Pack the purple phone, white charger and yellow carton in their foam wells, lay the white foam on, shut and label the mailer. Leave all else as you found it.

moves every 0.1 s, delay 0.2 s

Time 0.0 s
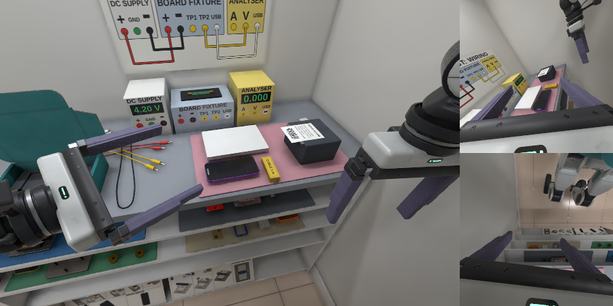C541 R563583309500600500400500493128e618493263 L478560324575512565558535427128e398601231

hold
Le488492500
Le471478499
Le462468500
Le462464501
Le466463502
Le470462503
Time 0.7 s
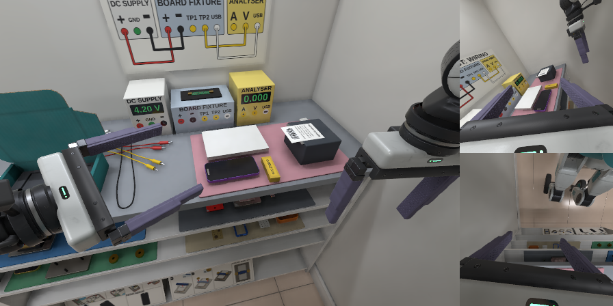C541 R563583309500600500400500494128e618493263 L478560324575512565558535427128e388593231

Le475463504
Le479466504
Le483468505
Le486471505
Le489474504
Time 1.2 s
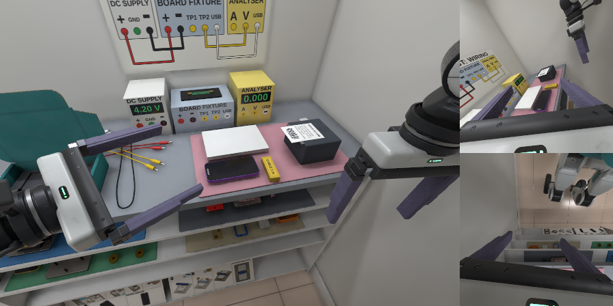C541 R563583309500600500400500494128e618493263 L478559324575512565558535427128e371571234

Le493481503
hold
hold
hold
B500500502
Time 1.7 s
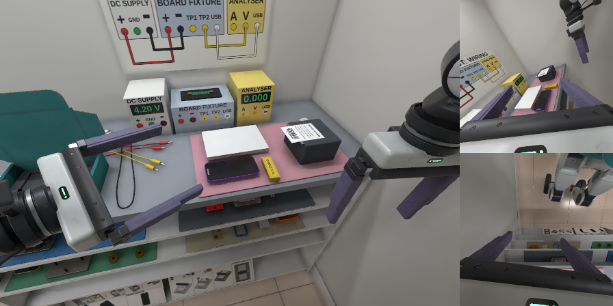C541 R563583309500600500400500494128e618493263 L478560323575512565558535427128e368563235

B500500508
B500500516
B500500524
L499500500 B500500531
B500500538
R499500500 B500500544
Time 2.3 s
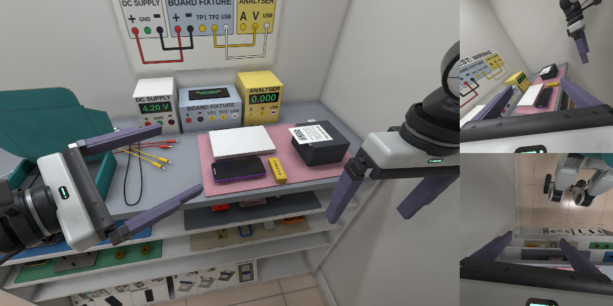C541 R563583309500600500400500494128e617493264 L478560324575512565558535427128e368563233

B500500551
B500500557
R500500501 L499500500 B500500562
B500500566
B500500571
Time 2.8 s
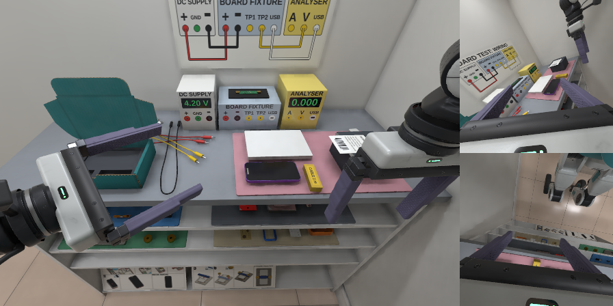C541 R563583309500600500400500494128e617493266 L478560323575512565558535427128e367562232

B500500575
R499500500 B500500578
B500500580
B500500582
B500500583
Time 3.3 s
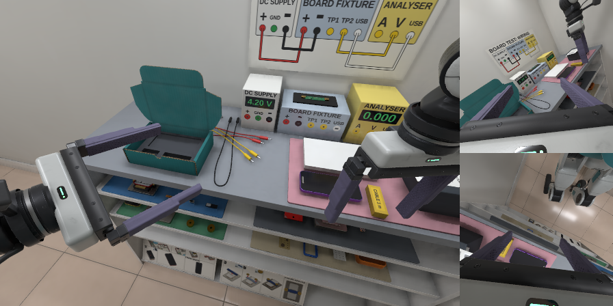C541 R563583309500600500400500494128e616492267 L478560323575512565558535427128e367562231

B500500584
B500500583
B500500582
B500500580
B500500578
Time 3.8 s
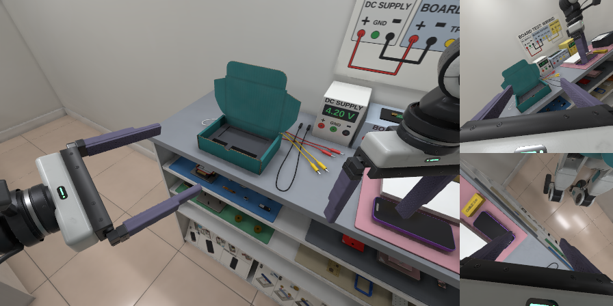C541 R563583309500600500400500494128e616492267 L478560323575512565558535427128e367562231

B500500574
B500500570
B500500566
B500500562
B500500556
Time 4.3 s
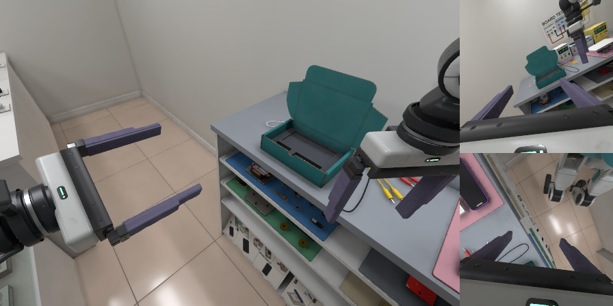C541 R563583309500600500400500494128e616492266 L478560323575512565558535427128e367562231

R501500499 B500500550
B500500544
L501500500 B500500537
B500500530
B500500523
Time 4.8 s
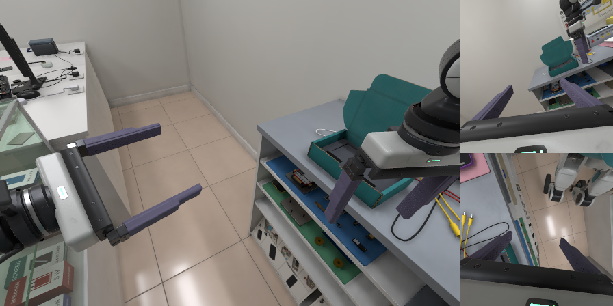C541 R563583309500600500400500494128e617493264 L478560324575512565558535427128e367562233

B500500515
R501500500 L501500500 B500500508
B504500503
B516500503
B531500506
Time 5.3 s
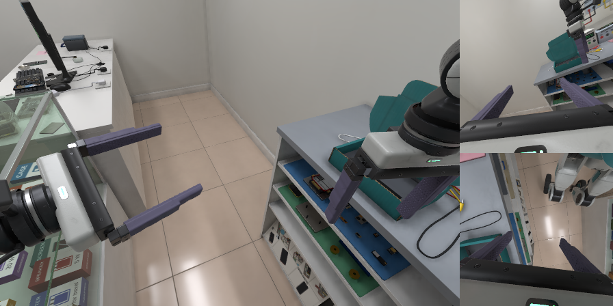C541 R563583309500600500400500494128e618493263 L478560324575512565558535427128e368563236

B545500509
B553501511
B557501511
B555501511
B548500510
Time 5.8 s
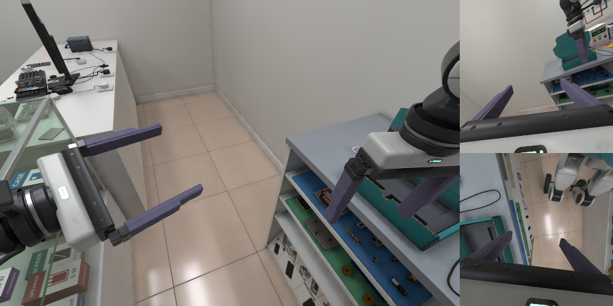C541 R563583309500600500400500494128e618493266 L478560324575512565558535427128e368563238

B536500508
R500499498 B522500505
B508500501
B499500494
B498500486
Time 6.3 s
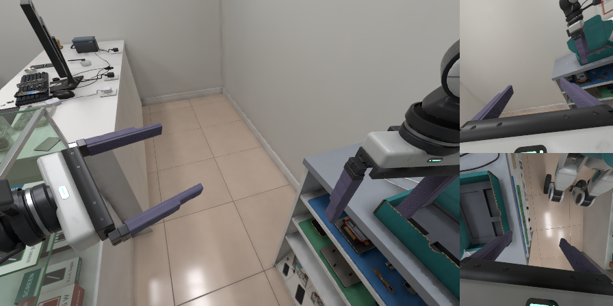C541 R563583309500600500400500494128e618493262 L478560323575512565558535427128e368563235

B499500478
B500500470
L501500500 B501500462
R501500499 B501500454
B501500448
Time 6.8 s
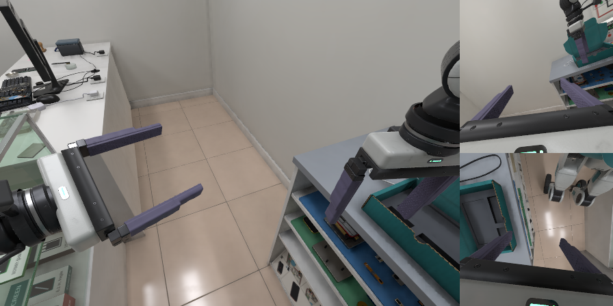C541 R563583309500600500400500494128e619493261 L478560324575512565558535427128e368563237

B500500441
L501500500 B500500436
B500500431
B500500426
B500500423
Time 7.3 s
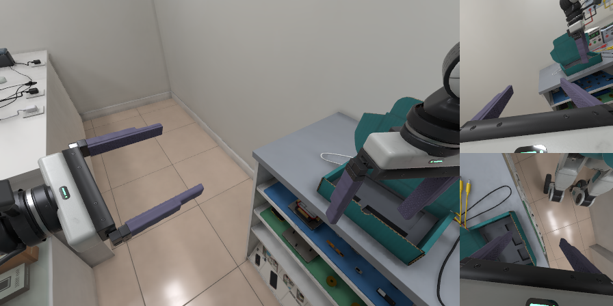C541 R564583309500600500400500494128e618493262 L478560324575512565558535427128e368564235

B500500420
B500500419
R501500500 B500500418
B500500418
B500500419
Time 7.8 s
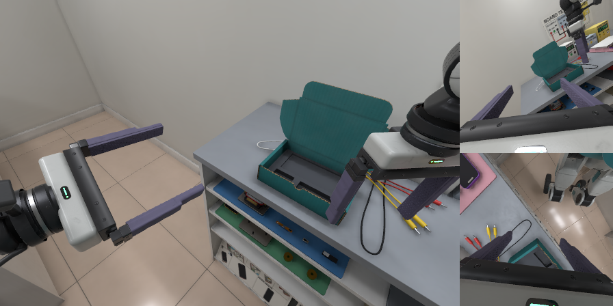C541 R564583309500600500400500494128e620493259 L479560324575512565558535427128e369564240

B500500421
B500500424
B500500427
B500500431
B500500437
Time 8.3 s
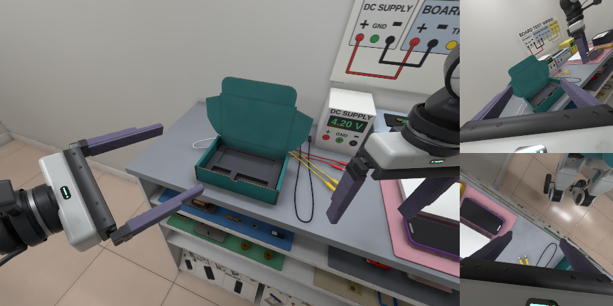C541 R564583309500600500400500494128e619493262 L479560324575512565558535427128e368564235

R499500500 B500500443
B500500449
L499500500 B500500456
B500500463
B500500471
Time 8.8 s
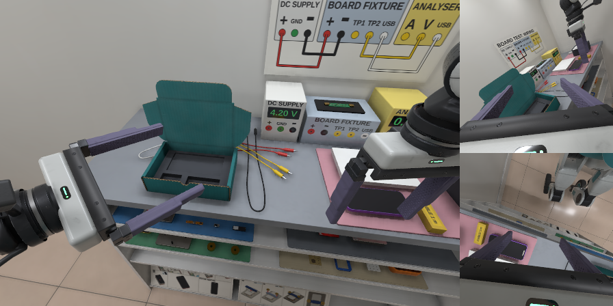C541 R564583309500600500400500494128e619493261 L479560324575512565558535427128e368564237

B500500480
L499500500 B500500488
R499500501
hold
hold
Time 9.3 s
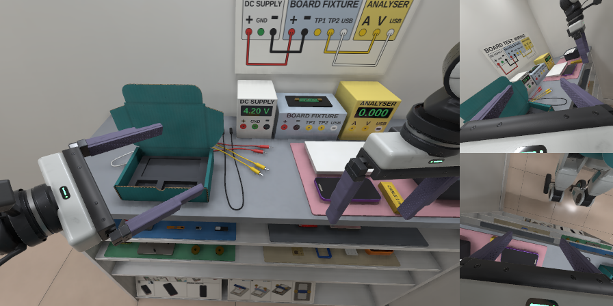C541 R564583309500600500400500494128e618493263 L478560324575512565558535427128e368563235

hold
hold
R500500501
R500500505502499501500
R500499511505499502500
R500497518507498503500e503501495
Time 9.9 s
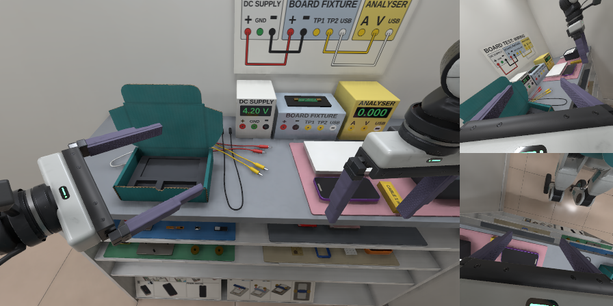C541 R563583309500600500400500493128e618493263 L478560324575512565558535427128e368563235

R500495526510497504500e504501494
R501493534514496504500e506503492
R502490539517495505500e508506491
R503486544519493505500e509507489
R505480549522492505500e510508488
